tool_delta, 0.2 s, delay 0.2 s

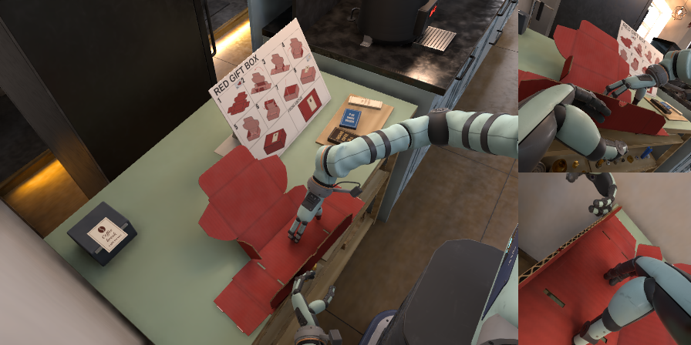R 65 839 479, -2 100 -1, -71 -3 -70, 80, tips 13 -7 104, 17 86 105, 3 85 105. L 81 802 315, 62 25 74, 77 -1 -64, 40, tips 13 -13 105, 18 -66 105, 3 -65 105. Base. Camera 853, -6 78 62, 100 7 0

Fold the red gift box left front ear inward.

R500499509503501500501t501501501i500499500m500504501 L513469497471478511501t500500500i500500500m500499500 B500500500
